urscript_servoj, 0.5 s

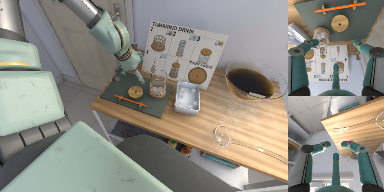R joints 71 72 -71 131 95 -100 35, 449 -348 199, 42 -4 -91, 54 82 21, 34, tips 0 -25 146, 21 12 147, -22 13 147. L joints -36 136 6 131 65 -38 46, 451 345 199, 42 4 -90, -53 82 -22, 100, tips 0 58 147, 50 -29 147, -50 -29 147. Torso joints 406. Base. Head 35 52. Camera 86 41 633, 50 35 -79, 57 -82 0
servoj([1.2463, 1.2626, -1.2422, 2.2915, 1.6561, -1.7444, 0.6086]) # right
rq_move(195) # right
set_thumb([0.000, -0.025, 0.146]) # right
set_index([0.021, 0.012, 0.147]) # right
set_middle([-0.022, 0.013, 0.147]) # right
servoj([-0.6306, 2.3818, 0.1075, 2.2889, 1.1407, -0.6642, 0.8064]) # left
rq_move(76) # left
set_thumb([0.000, 0.058, 0.147]) # left
set_index([0.050, -0.029, 0.147]) # left
set_middle([-0.050, -0.029, 0.147]) # left
set_torso([0.406])
set_base([0.000, 0.000, 0.0000])
set_head([0.6094, 0.9127])

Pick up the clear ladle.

servoj([1.2485, 1.2624, -1.2429, 2.2975, 1.6567, -1.7489, 0.6159]) # right
rq_move(194) # right
set_thumb([0.000, -0.025, 0.147]) # right
set_index([0.022, 0.012, 0.147]) # right
set_middle([-0.021, 0.012, 0.147]) # right
servoj([-0.6274, 2.3783, 0.1042, 2.2908, 1.1391, -0.6648, 0.8053]) # left
set_middle([-0.051, -0.029, 0.147]) # left
set_base([0.047, -0.083, 0.2435])
set_head([0.6086, 0.9116])
